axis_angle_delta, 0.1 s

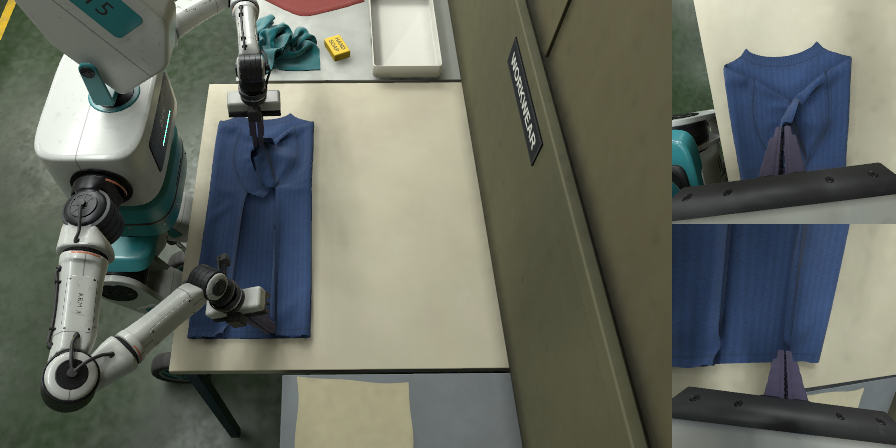R 356 -330 30, 38 0 -93, 93 0 38, 2. L 304 180 87, -5 0 -100, 100 8 -5, 4. Base. Camera 509 -831 1310, 0 52 -85, 100 0 0

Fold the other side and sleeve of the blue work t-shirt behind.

right position: 0.0 0.0 0.0; gripper: 0.2
left position: -1.0 0.0 -1.1; rotation: 0.02 1.00 0.01 1.1; gripper: 0.6
base: 0.0 0.0 0.0
